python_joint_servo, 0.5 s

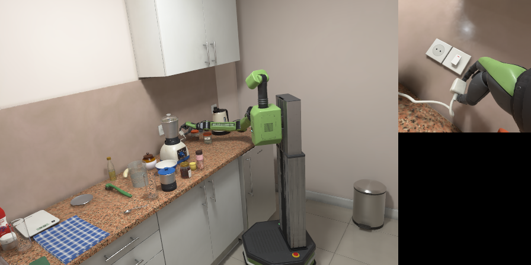R joints 10 59 85 -17 60, 621 -566 1008, 75 -24 -62, 58 -23 78, 22, tips 13 19 124, 20 68 125, 6 46 63, -10 43 56. Torso joints 647. Base. Camera 487 1852 1703, 0 -96 -29, -99 4 -11
arm.servo_j([0.181, 1.035, 1.476, -0.297, 1.042])
arm.gripper.move(0.022)
arm.move_thumb(0.013, 0.019, 0.124)
arm.move_index(0.020, 0.068, 0.125)
arm.move_middle(0.006, 0.046, 0.063)
arm.move_ring(-0.010, 0.043, 0.056)
torso.move(0.647)
base.move(0.000, 0.000, 0.000)

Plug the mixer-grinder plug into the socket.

arm.servo_j([0.277, 0.943, 1.503, -0.293, 0.754])
arm.gripper.move(0.007)
arm.move_thumb(0.019, 0.053, 0.114)
arm.move_index(0.021, 0.036, 0.111)
